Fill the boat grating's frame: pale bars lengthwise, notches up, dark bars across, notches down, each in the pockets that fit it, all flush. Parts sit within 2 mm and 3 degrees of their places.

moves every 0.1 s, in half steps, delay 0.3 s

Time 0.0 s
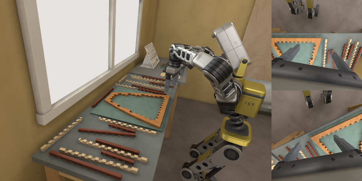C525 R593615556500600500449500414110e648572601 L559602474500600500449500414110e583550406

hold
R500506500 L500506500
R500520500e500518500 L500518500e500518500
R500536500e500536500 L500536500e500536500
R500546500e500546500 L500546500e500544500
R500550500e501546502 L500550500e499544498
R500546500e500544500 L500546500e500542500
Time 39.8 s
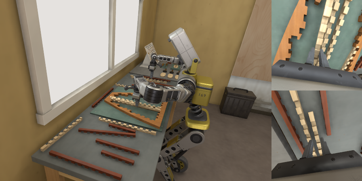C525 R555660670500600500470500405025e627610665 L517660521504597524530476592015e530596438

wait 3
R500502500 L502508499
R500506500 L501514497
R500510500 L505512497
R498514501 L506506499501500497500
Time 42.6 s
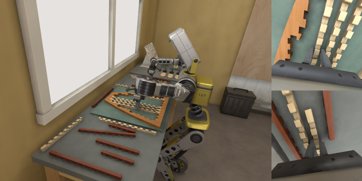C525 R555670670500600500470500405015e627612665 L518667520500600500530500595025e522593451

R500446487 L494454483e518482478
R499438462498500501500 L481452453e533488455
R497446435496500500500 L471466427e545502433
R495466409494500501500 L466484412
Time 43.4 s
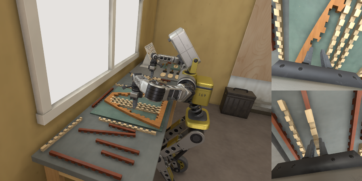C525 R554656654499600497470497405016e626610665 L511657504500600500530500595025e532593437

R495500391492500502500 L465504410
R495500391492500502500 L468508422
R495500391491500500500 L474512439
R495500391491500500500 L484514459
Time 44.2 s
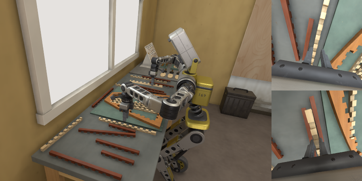C525 R551655606498599487469487406016e606606664 L498660471500600500530500595025e549605421

R495500391492500502500
R495500391492500502500e412486443
R494504398492500502500e420490441
R493508410494500501500e430492439
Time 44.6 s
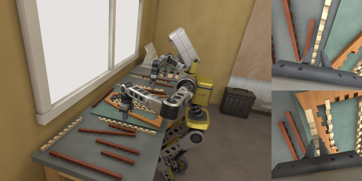C525 R550655582497598482470482407016e587602658 L498660471500600500530500595025e549605420

R495512431494500501500e449498451
R497518457e469506469
R498516479e483510484
hold
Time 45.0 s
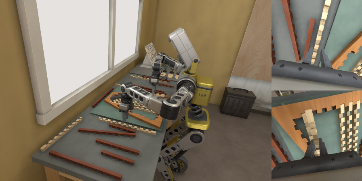C525 R549657561497597477470477407016e569600645 L498660471500600500530500595025e549605420

hold
hold
hold
hold
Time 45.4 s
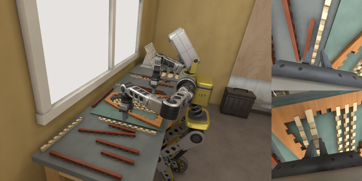C525 R549659557497597476470476408016e564601641 L498660471500600500530500595025e549605420

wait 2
R500510500 L500502500
R500516500 L500506500
R496514502498500501500 L500510500
R495508503 L500514500
R495510503502500504500 L500518500
R496512500503500505500 L500520500
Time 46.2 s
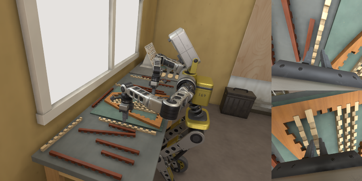C525 R549661557497597476470476408016e564602641 L498660471500600500530500595025e549605420

R498510501 L502522499
R502506504501500502500 L500522500
R504504507 L497520499
R503506510506500499500 L499516498
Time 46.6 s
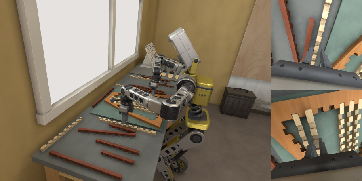C525 R548663557494597477470476408016e564603641 L498664471500600500530500595025e549606420

R501506506518500496500 L500514500
R500510504530500492500 L501512502
R499514503531500491500 L501508502e497494504
R501516502527500491500 L500504500
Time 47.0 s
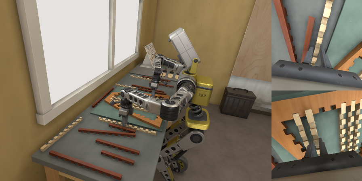C525 R548663558493597477471476407016e564603641 L498668471500600500530500595025e549607420

R500514500516500497500 L498500501
R500512500506500499500 L500502500
R500508500
hold
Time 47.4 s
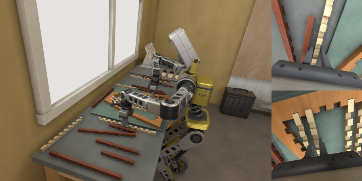C525 R548666558499600497470497405016e557600630 L498670471500600500530500595025e549606421

hold
R500502500500500500510 L500500500500500500475
hold
hold
hold
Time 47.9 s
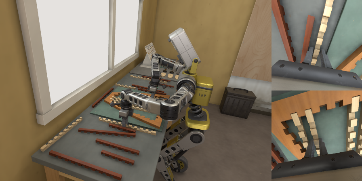C525 R548667558500600500470500405016e555600629 L498671471500600500530500595025e548606421

R500486500 L500486500
R500462500 L500464500
R502448513500510500500 L504446513502502499500
R502452532500526500500 L510436538504500498500
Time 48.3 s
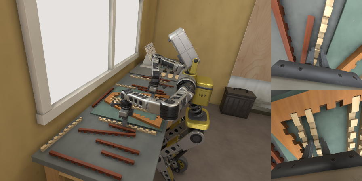C525 R548668558500600500470500405026e555600629 L498671471500600500530500595015e549606421

R502466546500538500500 L515446566504500498500
R503482552500544500500e538484546 L520466590506500499500
R504492554500546500500e540490545 L524486602508500498500
R504496554502546499500e540496545 L525496606510500497500
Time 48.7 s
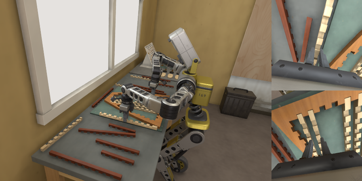C525 R549657562499600499458499409026e561595635 L499659476501600502530498595015e546603423

R504498554502546499500e541500542 L526500607511500499500
R504498554500546500500e545500542 L526500607511500499500
R504496554500546500500e547502541 L526500607511500499500
R502496555500546500500e549500536 L524498608510500497500
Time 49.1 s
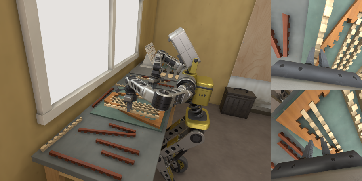C525 R550656572499600500433499426026e568593642 L504656495502600506530494595015e538598429

R504496554500544500500 L524500608510500497500e455472576
R504496554500544500500 L524500608511500499500e458476578
R505496555502546499500 L524498608509500500500
R502496555502546499500 L524500607509502500500
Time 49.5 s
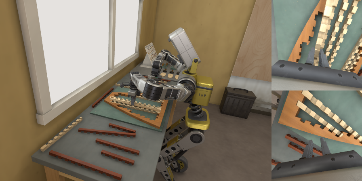C525 R551655586499600500409499458026e581594653 L511656522503599514530486594015e525591447

R502496555500546500500 L523504600511500499500
R504496554500546500500 L522508590509500500500
R504496554500544500500 L516512568506500499500
R504496554500544500500 L508518543
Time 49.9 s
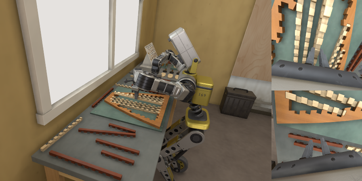C525 R552654596500600500401500487026e589595657 L516656542504598519531481593015e519588461

R504496554502546499500 L503518521504500500500
R504496554502546499500
R504496554500546500500 L500502500500500500500
R504496554500546500500
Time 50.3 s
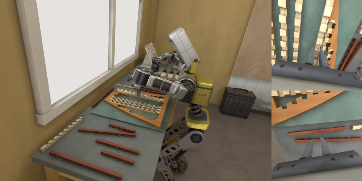C525 R553653608500600500402500521026e601598662 L520658557505597523530477592015e516589474

R504496554500544500500
R502496555502544499500
R502496555502546499500
R504496554500546500500
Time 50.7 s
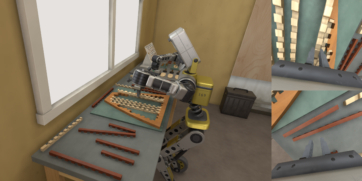C525 R554652620500600500416500554026e610601664 L520660558505597524530476592015e515590475

R504496554501546502500
R504496554502544499500
R504496554500544500500
R504496554500546500500
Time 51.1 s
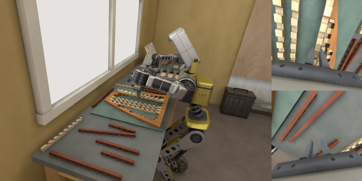C525 R555651632500600500439500579026e618604665 L520660558505597524530476592015e515590475

R504496554500546500500
R504496554502546499500
R504496554502546499500
R504496554500544500500
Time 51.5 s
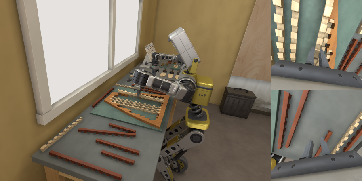C525 R556651643500600500470500595026e624606665 L520660558504597524530476592015e515590475

R503498552500542500500
R502498546500538500500
R502498537503532501500
R502498526503522501500
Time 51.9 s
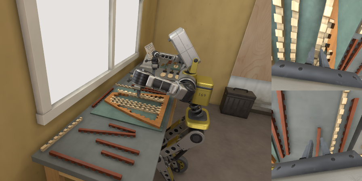C525 R557650655500600500504500600026e627607665 L520660558504597524530476592015e515590475

R501498515500512500500
hold
R501500502500502500500
hold
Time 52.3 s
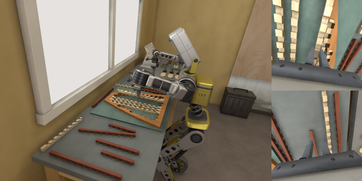C525 R557649663500600500528500596026e628608665 L520660558504597524530476592015e515590475

hold
hold
hold
hold
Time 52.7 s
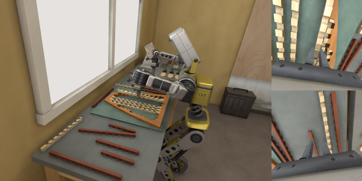C525 R557649664500600500530500595026e628608665 L520660558504597524530476592015e515590475

L499508498
L501516497
L504514498
L506506499
L506506499499500498500
L504510498498500496500
L501510497498500496500
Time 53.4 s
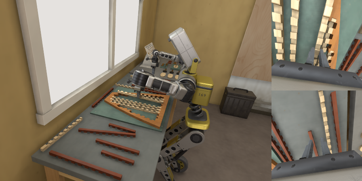C525 R557649664500600500530500595026e628608665 L520662558505597524530476592015e515591475

L500506496499500498500
L498504492497500499500
L497504490494500501500
L499506494484500503500e502482530
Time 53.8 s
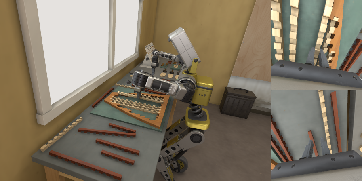C525 R557649664500600500530500595026e628608665 L521663558507597523530476592015e515592475

L499508498472500507500
L500514500469500509500
L501514502473500509500
L501512502485500505500
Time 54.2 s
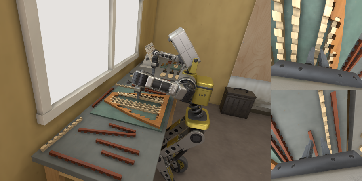C525 R558649664500600500530500595026e628608665 L520664557505599516530483594015e515589481

L501510502
L501508502
hold
hold
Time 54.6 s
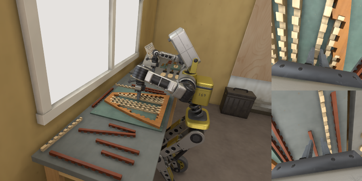C525 R557649664500600500530500595026e628608665 L520667557500600500530500595015e515588489

hold
hold
L500500500500500500510
hold
L500500500
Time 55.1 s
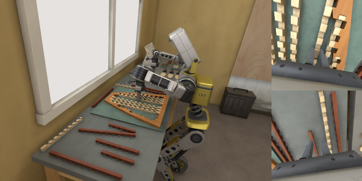C525 R557649664500600500530500595026e628608665 L520668557500600500530500595015e515588489

hold
L500488500
L500464500
L496448482500508500500
L489448454500520500500
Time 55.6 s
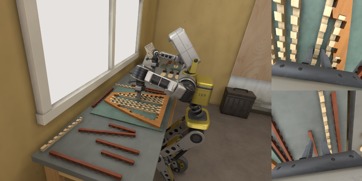C525 R557649664500600500530500595026e628608665 L520668557500600500530500595025e515588490

L484462432500530500500
L482478422499536498500
L479490417499538498500
L479494417500538500500
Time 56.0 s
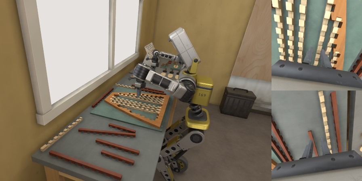C525 R557649664500600500530500595026e628608665 L519658553500600500537500593025e517584483

L479494417500538500500e524508421
L479494417498538501500
L480494418498538501500
L479494417500538500500
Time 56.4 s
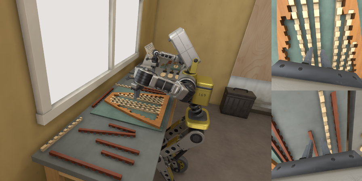C525 R557649664500600500530500595026e628608665 L515655535500600501561499579025e519586464

L479496417500538500500
L479496417498538501500
L480494418497538499500
L480494418497538499500
